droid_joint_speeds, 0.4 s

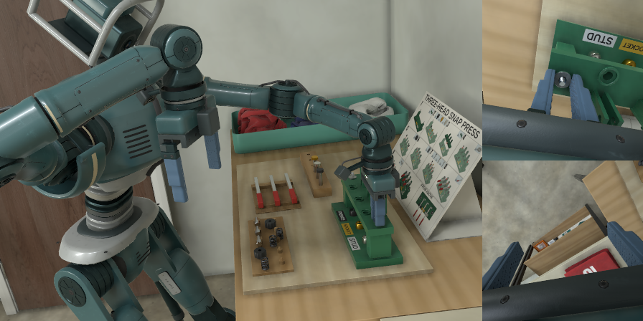R joints 129 57 -100 108 -62 105 -127, 384 -260 410, 0 0 -100, 0 100 0, 110. L joints 80 16 -84 53 80 -86 60, 601 134 133, 0 0 -100, -41 91 0, 21. Torso joints 421. Base. Camera 763 -889 735, -40 83 -39, 92 38 -12

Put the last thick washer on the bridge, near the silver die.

[0.00, 0.00, 0.00, 0.00, 0.00, 0.00, 0.00, 0.00, -0.02, -0.01, 0.00, -0.01, -0.01, 0.02, 0.00, 0.83, 0.000, 0.000, 0.000, 0.000]
